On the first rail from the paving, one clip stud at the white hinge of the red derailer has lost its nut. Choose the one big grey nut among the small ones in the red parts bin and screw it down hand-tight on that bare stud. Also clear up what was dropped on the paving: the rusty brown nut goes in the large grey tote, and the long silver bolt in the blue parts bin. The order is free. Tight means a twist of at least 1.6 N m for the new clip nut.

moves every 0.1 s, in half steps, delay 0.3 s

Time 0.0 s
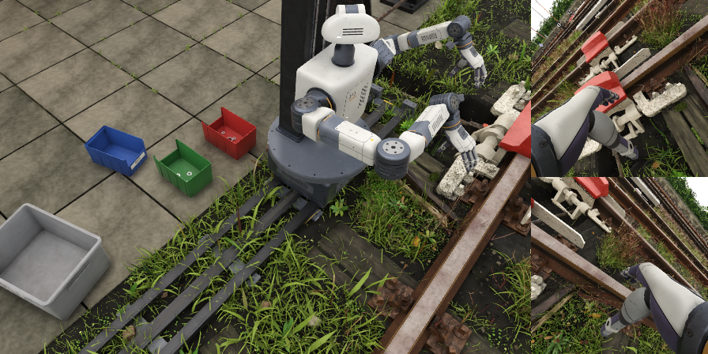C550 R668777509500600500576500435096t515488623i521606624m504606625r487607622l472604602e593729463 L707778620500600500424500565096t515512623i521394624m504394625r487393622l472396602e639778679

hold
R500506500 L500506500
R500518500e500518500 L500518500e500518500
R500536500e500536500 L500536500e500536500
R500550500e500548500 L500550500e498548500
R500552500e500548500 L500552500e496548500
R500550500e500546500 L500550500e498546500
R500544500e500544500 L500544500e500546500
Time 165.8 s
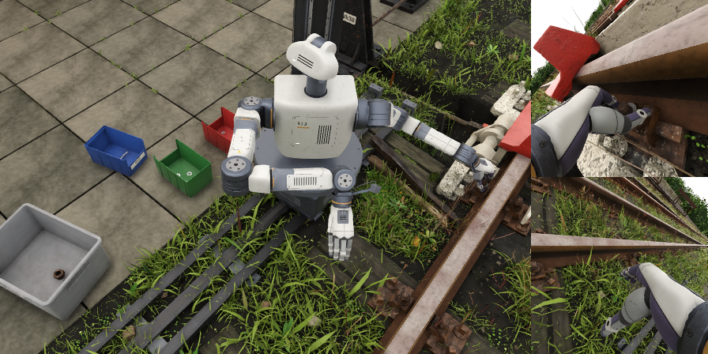C550 R562794432500600500500500400096t515488623i521606624m504606625r487607622l472604602e478746460 L739868556516599502402516493016t568469614i521435628m504440625r490462559l479462554e638810598

Lt496495501
Lt495494501
L500500502t494493500
Lt497493499
L500490504500500502500t500494498
L500470504t501497499
L500452500500496500500t502501500e494500502
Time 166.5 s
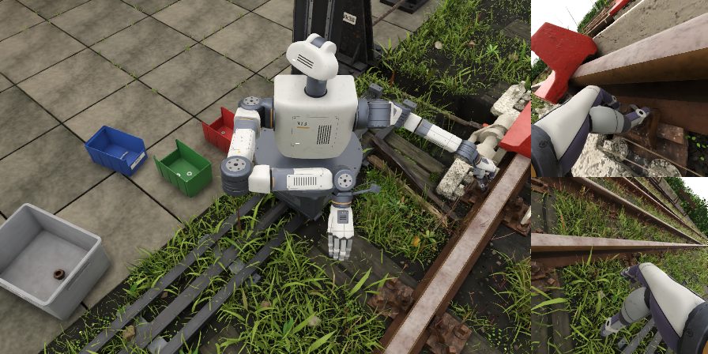C550 R562794432500600500500500400096t515488623i521606624m504606625r487607622l472604602e478746460 L740868556515599497401515496013t567466614i521435628m504440625r490462559l479462554e638809599

L496446496498492500500t501505501e490514494
L494458494496484500500t499504502e492518490
L492474494496476502500t498502502
L492490490494470502500
L490494490494468502500t499500500
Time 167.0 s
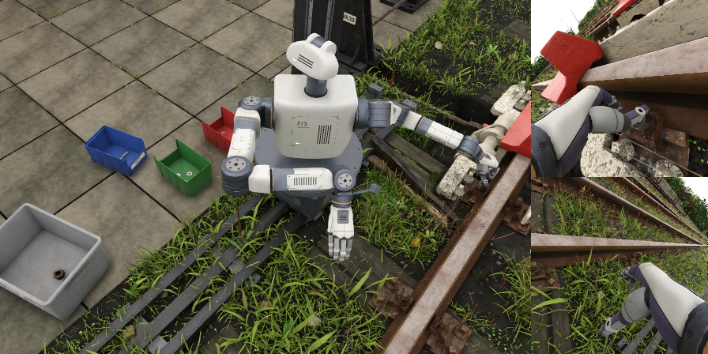C550 R562794432500600500500500400096t515488623i521606624m504606625r487607622l472604602e478746460 L740858556515599497401514492012t569466613i521435628m504440625r490462559l479462554e637809599

L490496490494468502500
L492496492494472500500
L494498494496478500500
hold
hold
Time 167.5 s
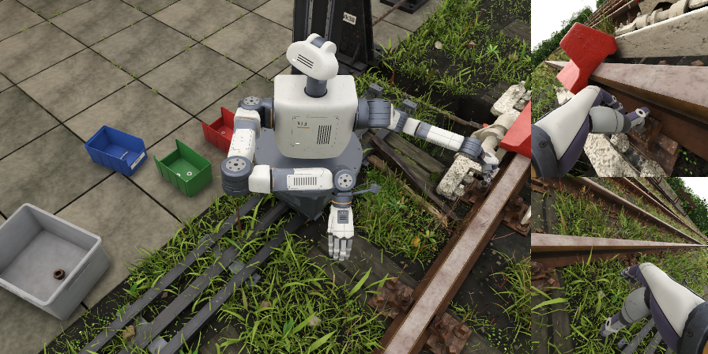C550 R562794432500600500500500400096t515488623i521606624m504606625r487607622l472604602e478746460 L737856554514599495407512466013t567467614i521435628m504440625r490462559l479462554e637816593

hold
L500500496498486500500t473506510i502492498m502487500r500498507l500499503
L500500494496472500500t454522511i502482498m502476500
L502500494496464498500t460523508i502482499m502478500
L502502496498462498500i501488499r500499501l501500502e516516461
